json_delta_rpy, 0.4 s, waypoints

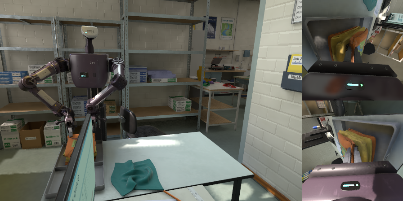R 450 -77 106, 80 26 -53, -53 -8 -84, 8. L 433 48 105, 85 -1 -53, 53 8 85, 8. Base. Camera 1697 324 662, -96 11 -24, 11 99 2

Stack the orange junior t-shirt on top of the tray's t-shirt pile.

{"right": {"position": {"x": -0.3, "y": 0.2, "z": -3.6}, "rotation": {"roll": 0.4, "pitch": -0.8, "yaw": 0.1}, "grip": 0.06}, "left": {"position": {"x": -0.9, "y": -0.6, "z": -3.0}, "rotation": {"roll": 0.0, "pitch": -0.1, "yaw": 0.0}, "grip": 0.06}, "base": {"forward": 0.1, "left": 0.1, "turn_left": 0.0}}
